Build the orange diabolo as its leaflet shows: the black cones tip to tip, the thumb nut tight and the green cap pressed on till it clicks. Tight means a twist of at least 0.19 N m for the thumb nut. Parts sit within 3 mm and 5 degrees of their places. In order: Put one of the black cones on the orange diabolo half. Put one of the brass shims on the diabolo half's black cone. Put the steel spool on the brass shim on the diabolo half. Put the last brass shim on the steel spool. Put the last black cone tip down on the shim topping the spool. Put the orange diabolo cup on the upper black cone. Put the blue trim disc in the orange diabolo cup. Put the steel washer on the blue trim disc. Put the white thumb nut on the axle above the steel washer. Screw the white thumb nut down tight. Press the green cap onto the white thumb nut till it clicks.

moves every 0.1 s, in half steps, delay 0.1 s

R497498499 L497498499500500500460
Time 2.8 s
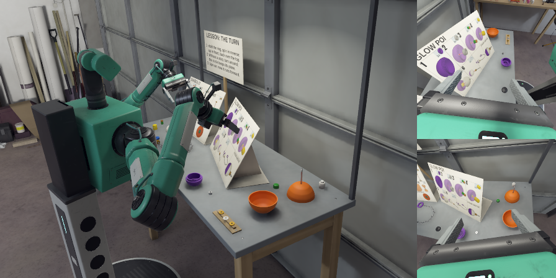C525 R503634554549568554572504430110e452642447 L461645672547559435415511449110e370677726

L489504509500494500460
L478514521498486501460
L464526540498478501472
L452534554498468501500
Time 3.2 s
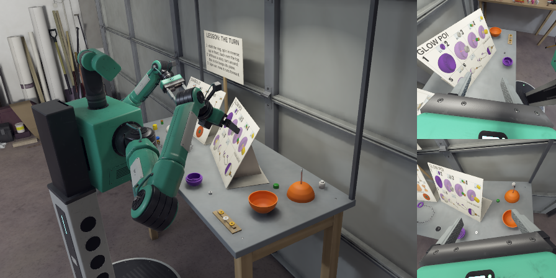C525 R503635554549568554572504430110e452642447 L458647674551559438419510443058e367678727

L445538563499464503500
L442542565498462504500
L443544564498462504500
L445544566498462504500
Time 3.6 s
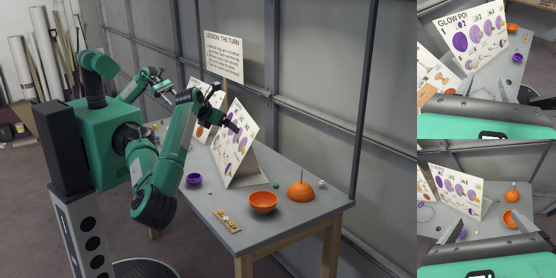C525 R503634554549568554572504430110e452642447 L447656688565560452436508423057e344682728

L443542567498462504500
L440542566498462504500
L440544566499460503500
L442542565499462503500
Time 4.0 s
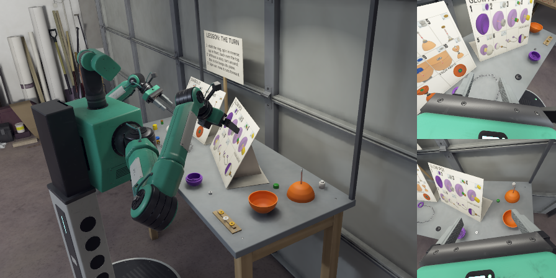C525 R502634555549568554572504430110e452642447 L435665702574561471460505409057e318681725

L440544566498460504500e390466465
L441542568498460504500e395452465
L447540559499466503500e409442468
L456532549499472503500e427434475
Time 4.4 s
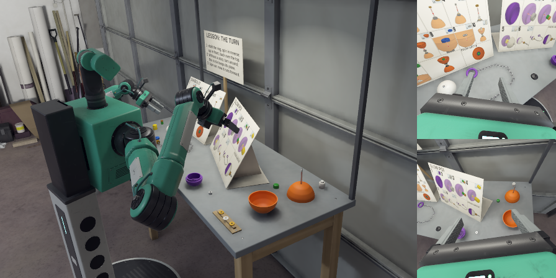C525 R502634555549568554572504430110e452641447 L423674717578562492488503401057e295673718

L461528543498474501500e437410478
L465524539498476501500e451412482
L470520531499482503500e469458484
L472518527499484503500e481524481
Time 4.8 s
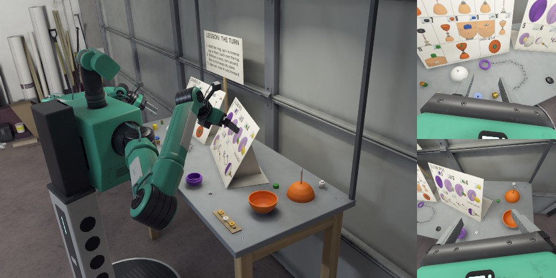C525 R502634555549568554572504430110e452641447 L415681726577563505506502400057e281656713

L472518530500482500500e484558475
L470520531498482501500e486558474
L459528540499476503500e486564466
L445536556499466503500e484574456
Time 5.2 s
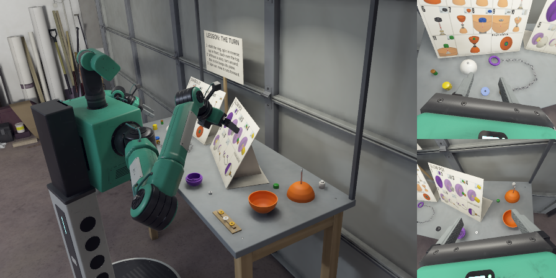C525 R502634555549568554572504430110e452641447 L409685732576564514518501402057e278665709

L436542564498462504500e482570452
L437544566498460504500e485556457
L447552562499464503500e488544463
L462560552499472503500e496534474
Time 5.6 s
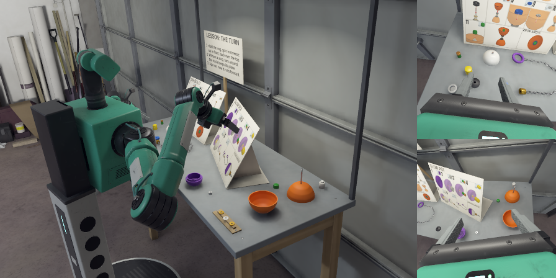C525 R502634555549568554572504430110e452642447 L396694746568566533544500410057e274679699

L480560536499482503500
L498546520
L503528508500496500500
hold
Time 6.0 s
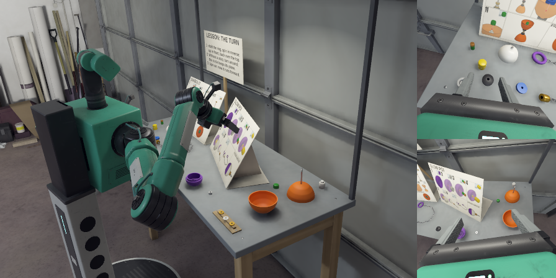C525 R502634555549568554572504430110e452642447 L393706753563567540553500415057e274684695

L501500497
hold
hold
L510512501
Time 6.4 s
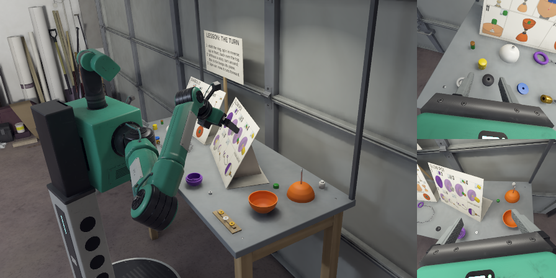C525 R502634555549568554572504430110e452642447 L393706753563567540554500416057e274685695

L523530502
L527538502
L522538501
L514532500500502500500
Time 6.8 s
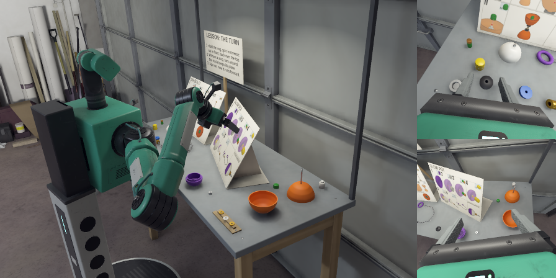C525 R502634555549568554572504430110e452642447 L398713753563567540554500416057e277687697

L507530500
L502520499
hold
hold
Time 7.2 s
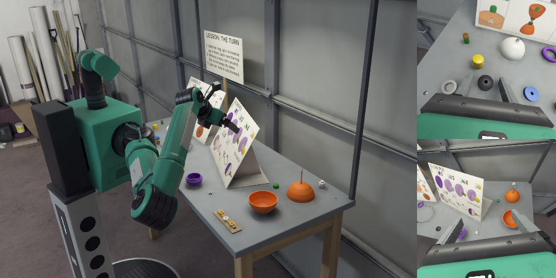C525 R502634555549568554572504430110e452642447 L400718753563567539553500415057e279690697

L497498499500500500470
hold
L499498498
hold
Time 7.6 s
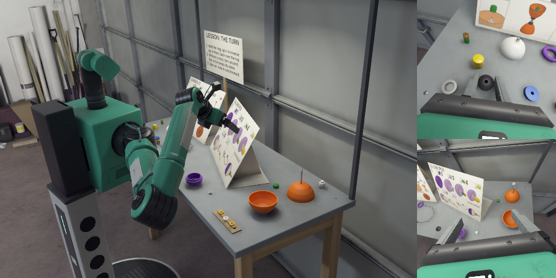C525 R502634555549568554572504430110e452642447 L399718753563567539553500415035e279690697

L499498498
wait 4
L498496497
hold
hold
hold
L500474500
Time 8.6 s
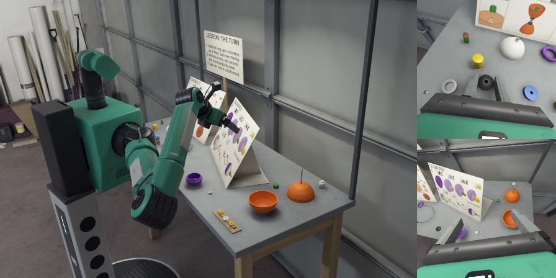C525 R502634555549568554572504430110e452642447 L399718753563567539553500415035e279690697

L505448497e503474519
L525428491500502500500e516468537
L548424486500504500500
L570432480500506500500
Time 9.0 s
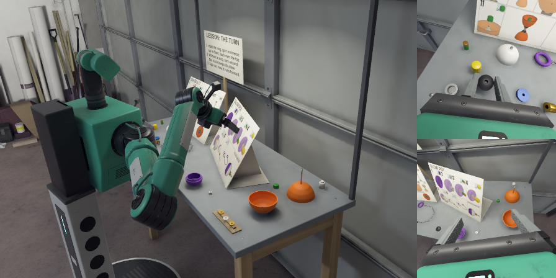C525 R502634555549568554572504430110e452641447 L402709752563567539553500415036e280686701

L582444476500508500500
L587450476502508499500
L582454476502506499500
L565460480500506500500
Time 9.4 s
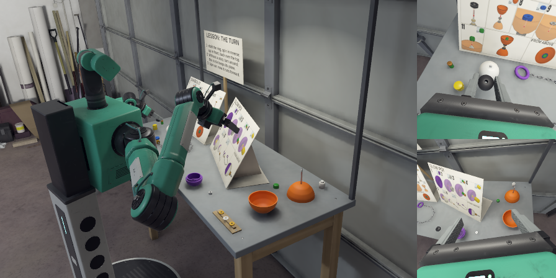C525 R503634555549568554572503430110e452641447 L418697748564567536549500413035e296688712

L545470486
L522484491499502498500
L507494496
hold
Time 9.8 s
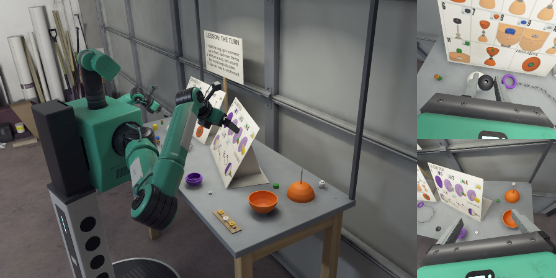C525 R503634555549568554572504430110e452642447 L429691745565567534546500411035e309692716

hold
hold
hold
B500499500
B498495500
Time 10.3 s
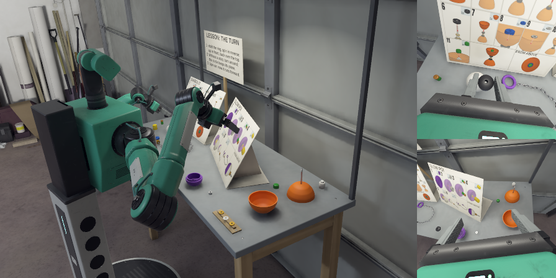C525 R503634554549568554572504430110e452642447 L429691745566567534546500411035e309692716

B495489500
B492482500
B490475500
B488468501
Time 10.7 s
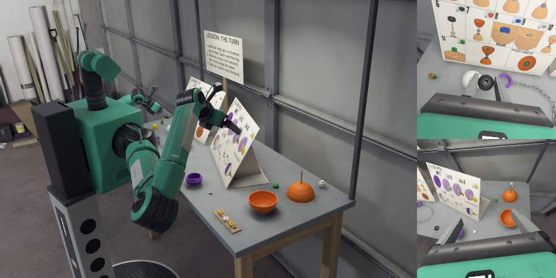C525 R504634549549568554572503430110e453642443 L431691740566567534546500411035e310692712

B485463501
B483457500
B481453500
B479448500
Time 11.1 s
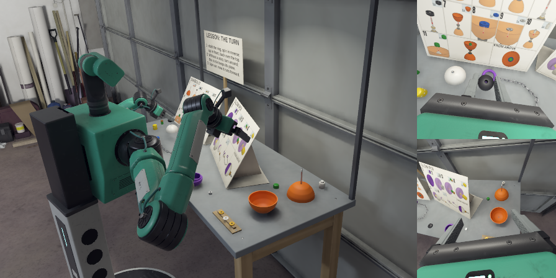C525 R511634533549568554572503430110e459642427 L437691723566567534546500411035e316692697

B477444500
B476440500
B475437501
B474435501
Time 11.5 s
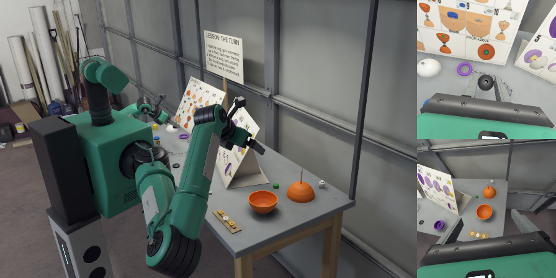C525 R520634508549568554572503430110e468642404 L446691699566567534546500411035e325692673

B473433500
B472431500
B472431501
B472430501
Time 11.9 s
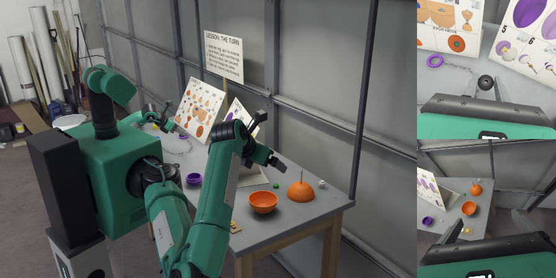C525 R531634480549568554572504431110e479642376 L457691670566567534546500411035e335692645

B472431500
B473433500
B474435500
B475438501
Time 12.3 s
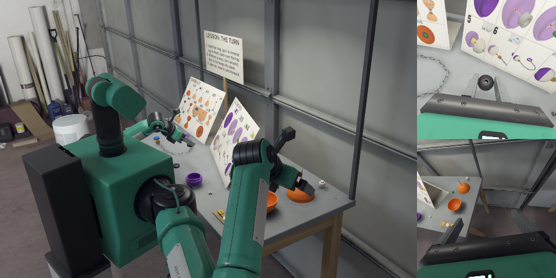C525 R542634450549568554572504431110e491642346 L468691641566567534546500411035e346692615

R497498502 B476441501
B478445500
B479449500
B481454500
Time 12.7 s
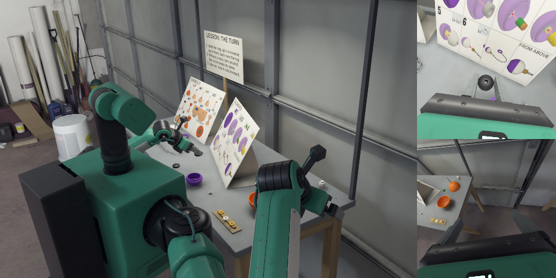C525 R552634426549568555572504431110e501641321 L477691616566567534546500411035e356692589

B483458501
B486464500
B488470500
B491476500
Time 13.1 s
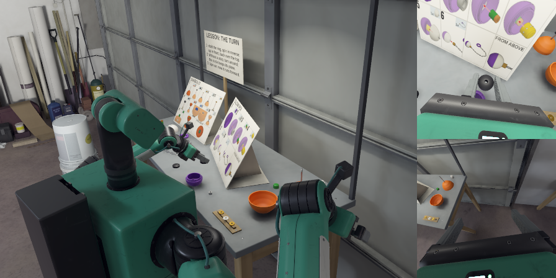C525 R558634409549568555572504431110e508641303 L484691599566567535547500412035e363692571

B493482500
B495489500
hold
hold
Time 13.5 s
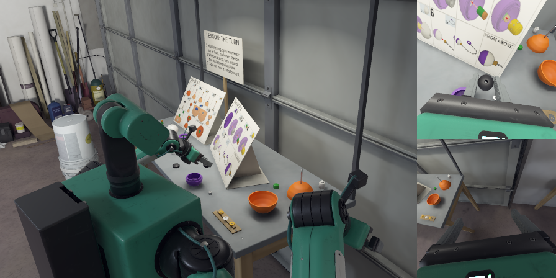C525 R561635402549568555572504431110e511641295 L486691592565567535547500412035e366692563

hold
hold
hold
hold
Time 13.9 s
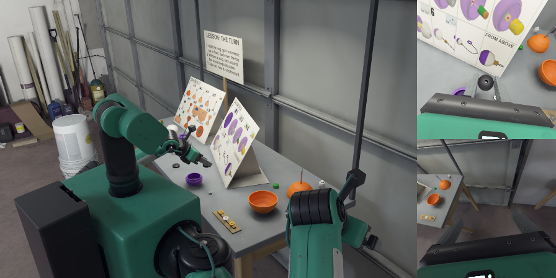C525 R560634403549568554572504431110e511641294 L486691593566567534547500411035e366692563

hold
hold
L516486492
L539472483
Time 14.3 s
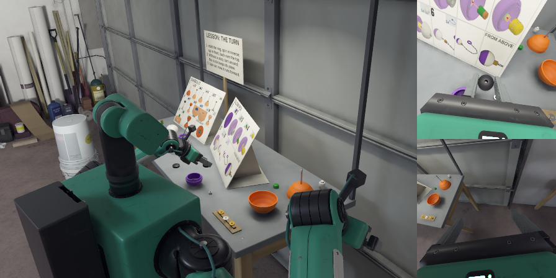C525 R560634403549568555572504431110e511642294 L486691592565567534547500412035e366692563

L562460475500498500500
L576452471500496500500
L583448467
L586450464502498499500
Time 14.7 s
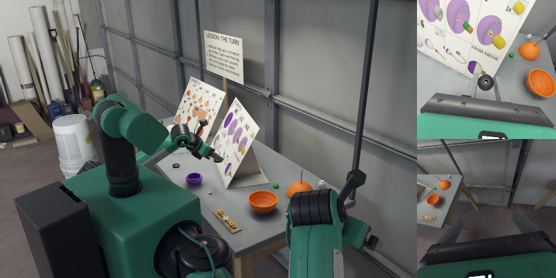C525 R560634403549568554572503431110e511641294 L500682587565568535548500412035e382694567

L591456464501498497500
L592462463499496498500
L599470461
L599478461500498500500
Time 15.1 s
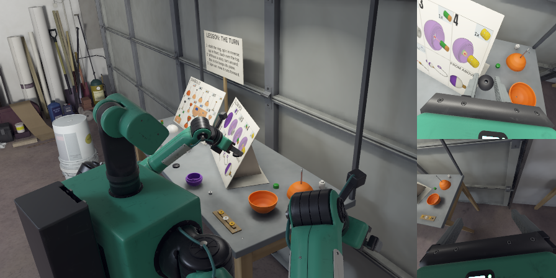C525 R560634402549568554572503431110e511642294 L520674579564567537550500413035e408693569

L597488462502498499500
L598496460502496499500
L599508461
L599516461499498498500
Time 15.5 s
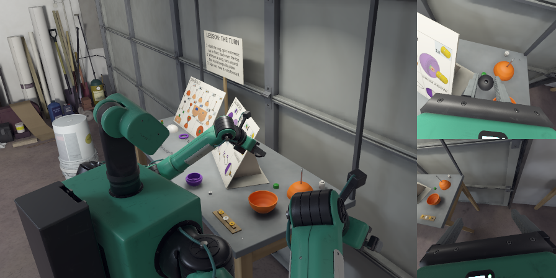C525 R560634402549568554572504431110e511642294 L542672571563567538552500414035e430690566

L592522463499498498500e570480477
L583524467499496498500e555466489
L566524477e540466496
L551526484e532480491
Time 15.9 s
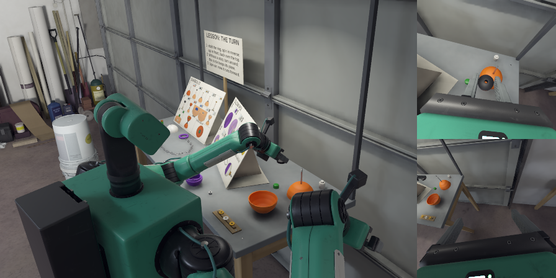C525 R561634402549568554572504431110e510642294 L561677564563567540553500416035e446686562

L534528498e520496490
L521528503e510496496
L508518505e501496502
Le501496502
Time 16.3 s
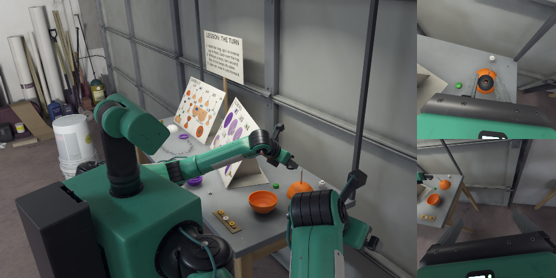C525 R561634402549568555572504431110e511642294 L569683563563567539553500415035e450683560

hold
L497498499
L501498502
L519500507
L539502513
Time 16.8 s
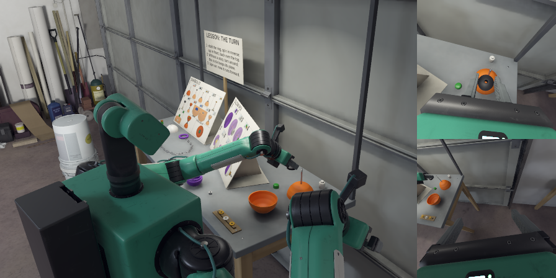C525 R561634402549568555572504431110e510642294 L569683563563567539553500415035e450683561

L550504516e537472488
L546506513502498499500e533462496
L527506509502498499500e522472498
L508510502500500500500
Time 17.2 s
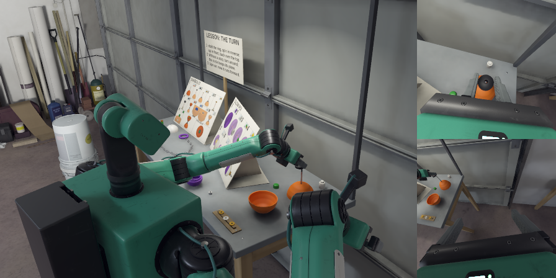C525 R561635402549568555572504431110e511642294 L579684566562567540554500416035e457677559

L498512501
L497512502
L497506502
hold
